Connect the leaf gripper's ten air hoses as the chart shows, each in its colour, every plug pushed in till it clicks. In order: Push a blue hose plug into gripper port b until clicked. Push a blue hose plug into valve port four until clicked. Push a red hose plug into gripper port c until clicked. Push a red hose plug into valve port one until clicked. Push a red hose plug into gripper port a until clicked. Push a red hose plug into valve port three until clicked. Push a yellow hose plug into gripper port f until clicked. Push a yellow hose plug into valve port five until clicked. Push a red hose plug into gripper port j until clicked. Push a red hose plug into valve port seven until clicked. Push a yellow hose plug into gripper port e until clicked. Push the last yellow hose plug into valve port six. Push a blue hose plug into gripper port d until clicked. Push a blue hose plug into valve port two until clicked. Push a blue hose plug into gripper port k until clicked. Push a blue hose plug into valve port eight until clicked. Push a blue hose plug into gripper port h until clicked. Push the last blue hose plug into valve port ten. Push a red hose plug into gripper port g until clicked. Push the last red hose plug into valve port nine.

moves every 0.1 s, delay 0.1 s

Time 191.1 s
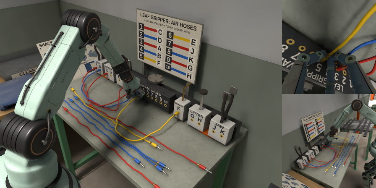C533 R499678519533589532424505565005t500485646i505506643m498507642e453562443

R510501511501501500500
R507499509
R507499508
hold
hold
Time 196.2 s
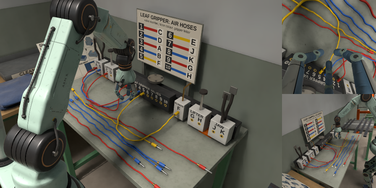C533 R485656485501600502424500565030t500477647i519511647m480511646e456545417

hold
hold
R509503490499503500500
R520507479498507501500
R530509469497512501500
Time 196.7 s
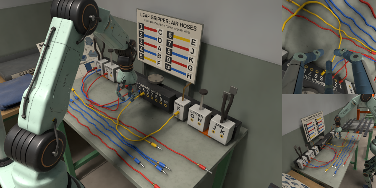C533 R488657482501600501426501568030t500477647i519511647m480511646e457545416

R536510462497517501500
R537509460498520501500
R537508459499522500500
R538507459499524500500
R538507459499525500500
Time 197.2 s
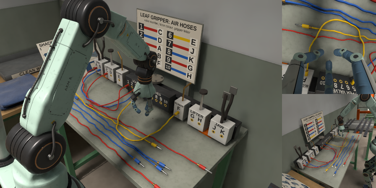C533 R508662461499600498455501589030t500477647i519511647m480511646e465545410

R538507459500525499500
R538507459500526498500
R537507460500526498500
R537508460500525498500
R538509460501525498500
